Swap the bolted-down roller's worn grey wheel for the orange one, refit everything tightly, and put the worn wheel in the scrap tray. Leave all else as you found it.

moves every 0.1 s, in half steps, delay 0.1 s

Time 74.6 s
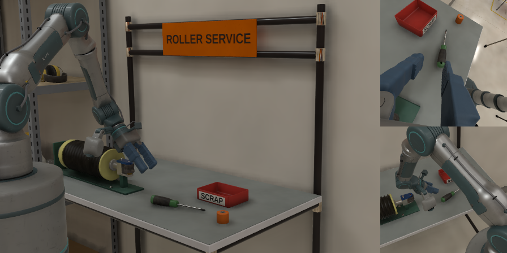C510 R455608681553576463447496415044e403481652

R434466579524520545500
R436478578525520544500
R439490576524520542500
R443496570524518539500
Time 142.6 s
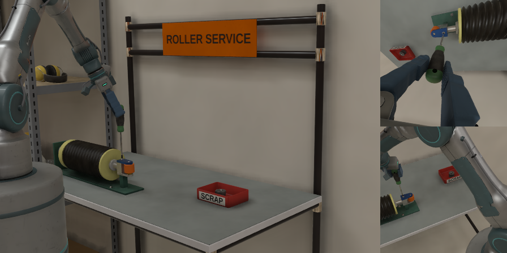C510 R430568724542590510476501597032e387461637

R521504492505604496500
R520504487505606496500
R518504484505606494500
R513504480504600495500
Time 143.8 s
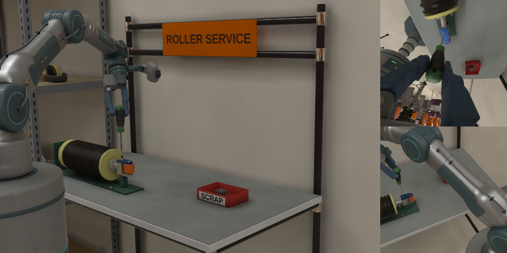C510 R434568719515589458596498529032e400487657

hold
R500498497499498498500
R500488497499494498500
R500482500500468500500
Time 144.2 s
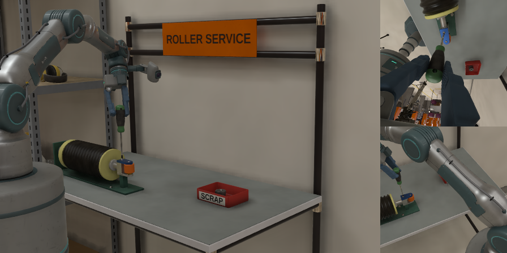C510 R434568719515590458595498530032e400487657

R498480504502436499500
R492488506502408499500
R492492509502390499500
R489494508500382500500
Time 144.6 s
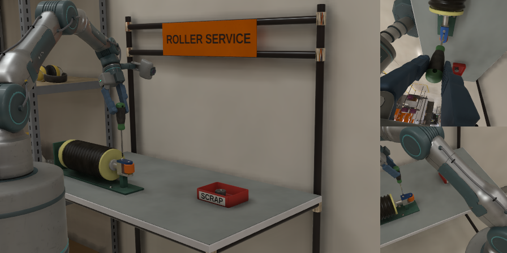C510 R434565720531589467576498565032e394478652

R488494507501382502500
R486496501501382502500
R485496496501382502500
R487496492501390502500
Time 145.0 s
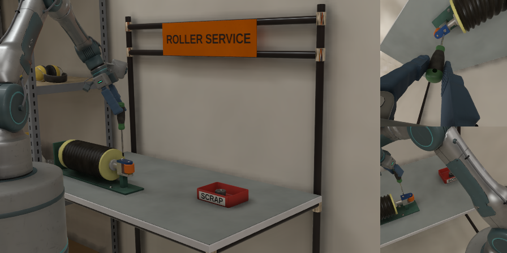C510 R432565722545589502499498600032e388462638

R490496493501404502500
R491496492501416502500
R496496491500428500500
R497494490498436501500
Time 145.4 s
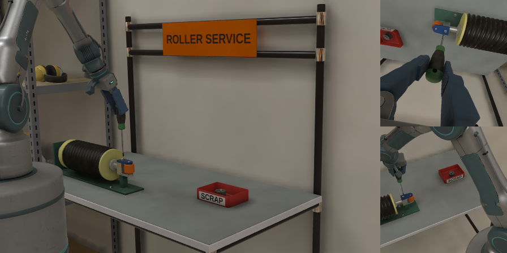C510 R429565721532589532432498573032e389452625

R497496490498442501500
R498496491500444500500
R500498487499446498500
R500498487499444498500
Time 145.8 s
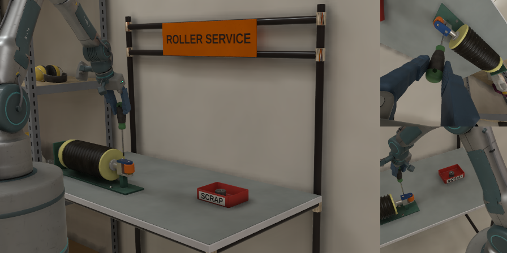C510 R428565720514589543407497537032e393450620

R499496488499438498500
R500498487500430500500
R502498486498424501500
R504498485498410501500
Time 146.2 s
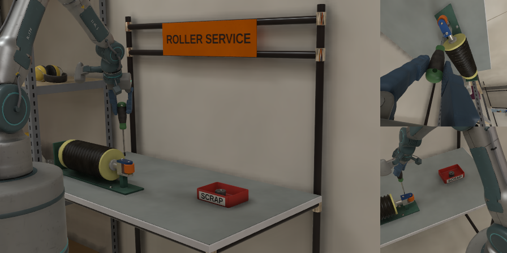C510 R428565718498589545400498499032e398451619

R505498484499394498500
R510498483500384500500
R512498483499380498500
R515500486499380498500
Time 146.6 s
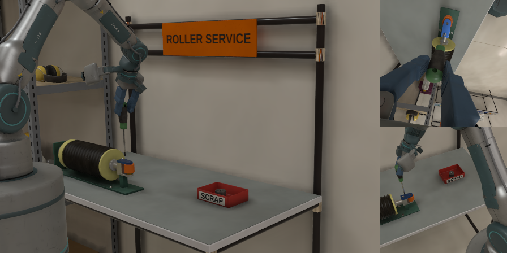C510 R430564715466589530431498427032e409458625

R516500488499380498500
R516500491499386498500
R516498495499394498500
R512498496499418498500
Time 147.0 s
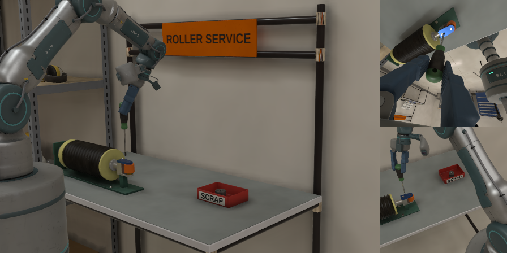C510 R434564712455589494511498401032e416474639

R508498497500444497500
R503498498500470497500
hold
hold
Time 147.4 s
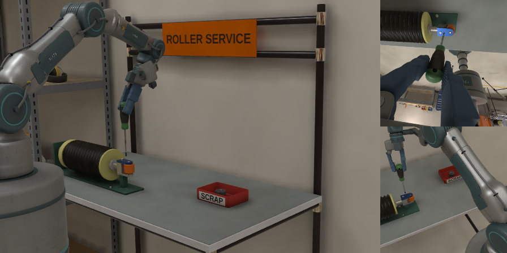C510 R436564712463589475553498415032e416483647

hold
hold
R481502504
R467506510502500499500
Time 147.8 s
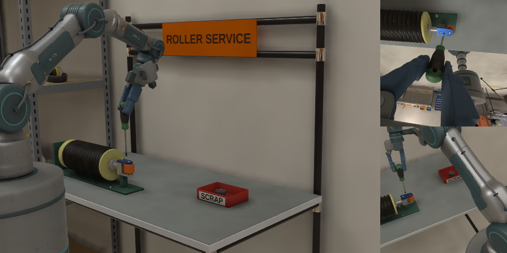C510 R436565712463589474553498415032e416483647

R472510509
R487510502502502499500
R494510492500518500500
R492508486500540500500
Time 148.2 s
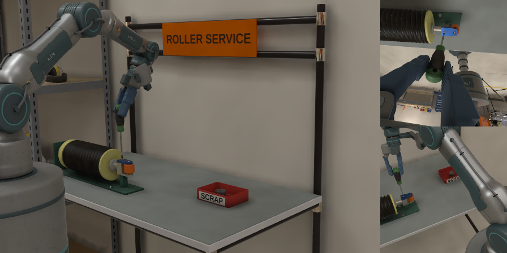C510 R431567714463590475552498414032e414483648

R485504484500570500500
R479504488497596500500
R476504495494608502500
R478504501494610505500
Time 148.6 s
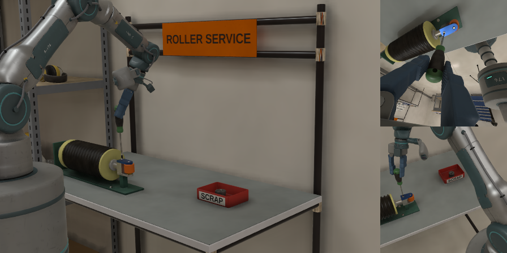C510 R428568713457590502498501400032e413471638

R479504506495612506500
R482506509495612506500
R484506512498612507500
R488506517499608506500
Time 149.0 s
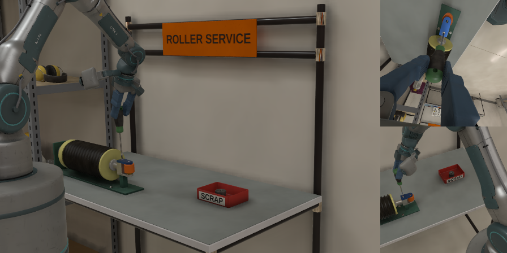C510 R425568715471590533426500433032e407458626

R492504516499596506500
R496504515500584507500
R500504513502574506500
R500504510502566506500
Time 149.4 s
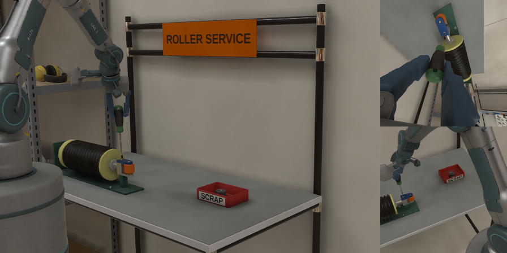C510 R425568719498590544400500496032e397452621

R500502510504558505500
R499502508504554505500
R499502508504552505500
R498502511504554505500
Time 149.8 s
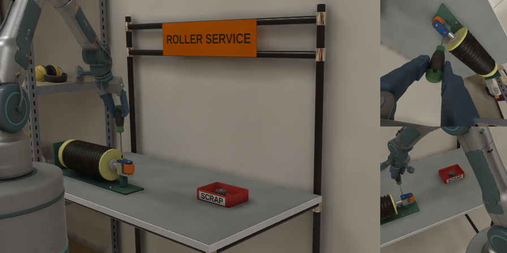C510 R426568721514590542406500533031e392451622

R500502510504558505500
R504502512504566505500
R508504511504578502500
R514504512506588501500
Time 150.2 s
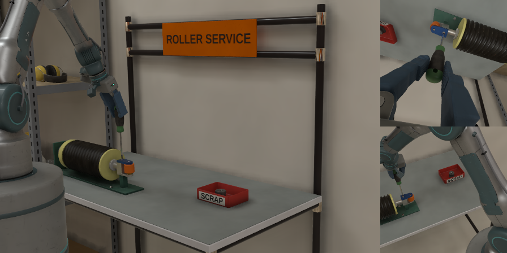C510 R428568723532590529434500575031e389454627

R520504507506600501500
R524504502506608501500
R525504496506612498500
R524504492506612495500
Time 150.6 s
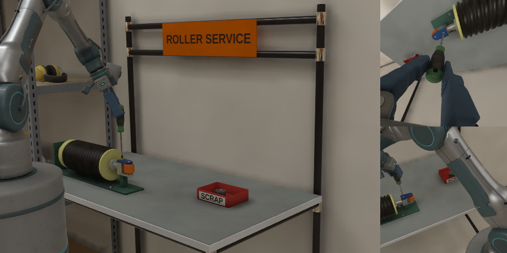C510 R431568724543590499502501600031e388463640

R522504486505612494500
R518504481504610495500
R514504479504604495500
R507504480504592495500
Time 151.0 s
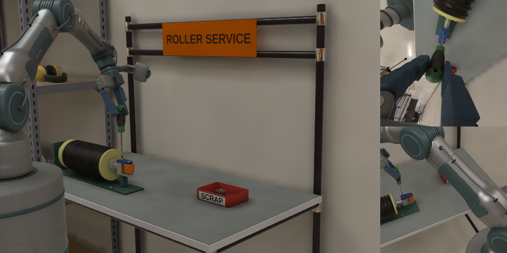C510 R434568721530590468574500567031e393478652

R501504482501568494500
R498502484499542496500
R496502488499520496500
hold
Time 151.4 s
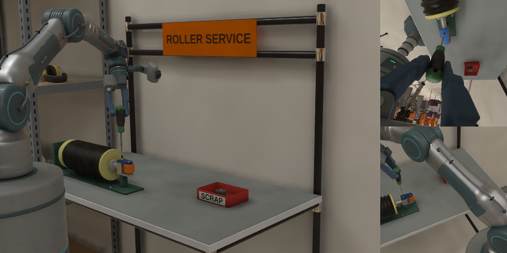C510 R434568719515590459595498530031e399486656

hold
hold
R502494496500496500500
R500486497500488500500
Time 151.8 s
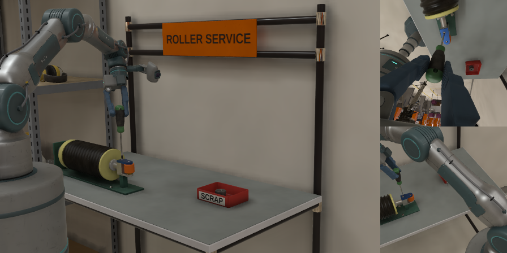C510 R434568719515590458596498529031e399486656

R501482502499460498500
R498484507499428498500
R493488508502402499500
R492492509503388500500
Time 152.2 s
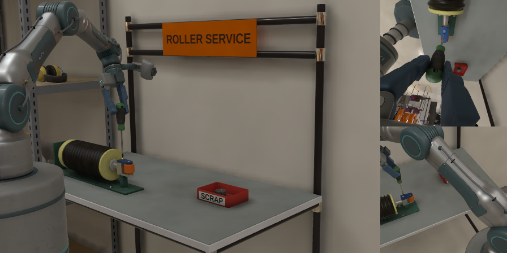C510 R434566720529589466579498562031e396481654

R490494507501382502500
R486496505500380500500
R486496501501380502500
R485494496501384502500
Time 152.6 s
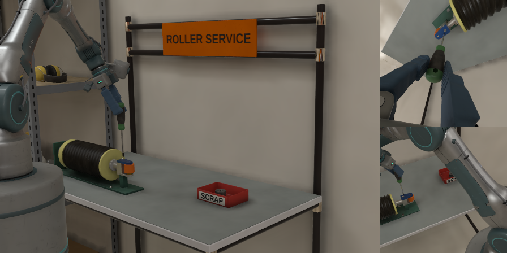C510 R432565722545589500503498600031e388464641

R488494494501394502500
R490496493501404502500
R491496492500418503500
R496496491498430501500
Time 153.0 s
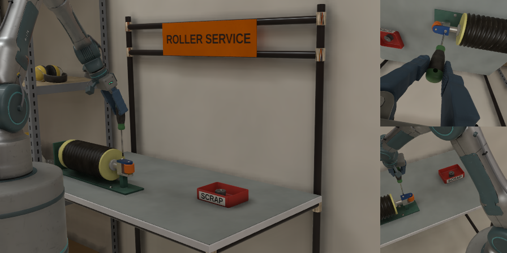C510 R429565721532589532433498575031e389453626

R498496491500438500500
R498496491500444500500
R499494488499446498500
R498496487499444498500
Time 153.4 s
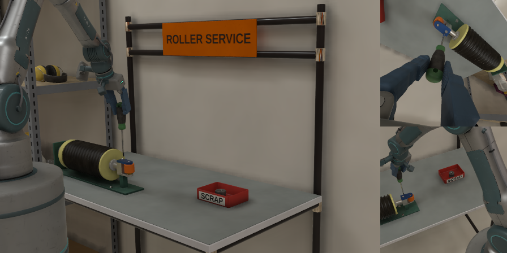C510 R428565720515589542408498539031e392450620

R499498488499440498500
R500498487498434501500
R500498487498428501500
R501498484500420500500
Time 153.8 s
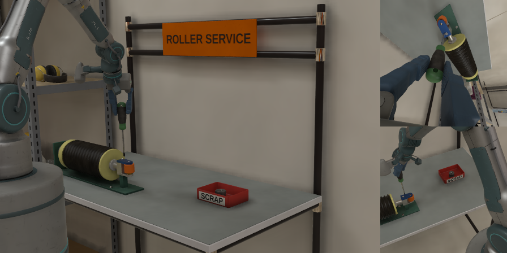C510 R428565718495590544400497494031e397451619

R502498483499402498500
R506498481499388498500
R511498482497382500500
R514500485497380500500
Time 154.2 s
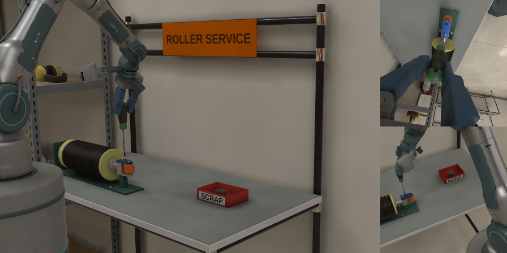C510 R429565714467590530430498429031e406456624

R515500486499380498500
R516500488499382498500
R516498491499390498500
R514498495499402498500
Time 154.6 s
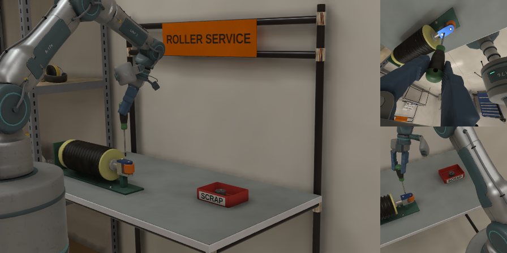C510 R433565712455589494509498400031e415471637

R510498497499428498500
R506498498500456497500
R502498499500480497500
hold
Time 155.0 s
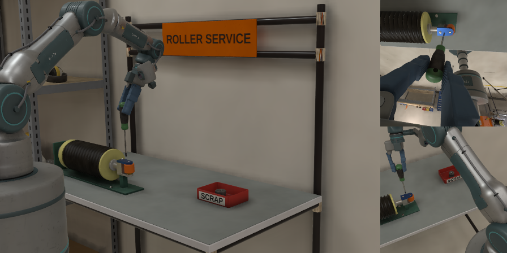C510 R436565712463589475552498415031e416482646

hold
hold
hold
R496498498
R484502505
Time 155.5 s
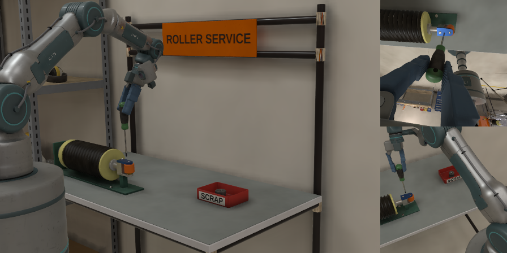C510 R436565712464590475553497415031e416482647

R470506513
R474510509
R488512501503502500500
R494510492503518500500
